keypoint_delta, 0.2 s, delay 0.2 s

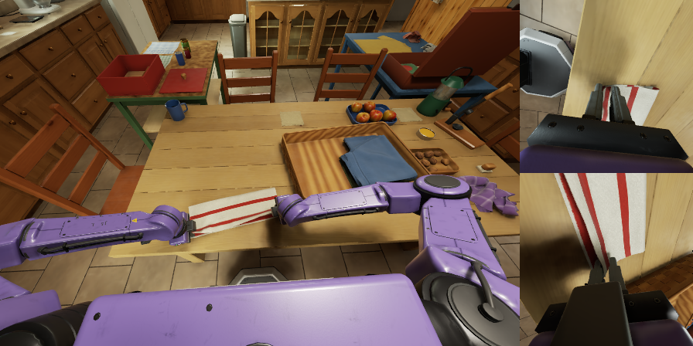R 78 655 277, -9 91 41, -20 -42 89, 14. L -261 657 185, -4 99 16, -21 -17 96, 17. Base. Camera 685, 0 82 57, 100 0 0

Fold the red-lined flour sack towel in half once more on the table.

R502499493500503497499499505 L500499500499500498500500489 B500500500
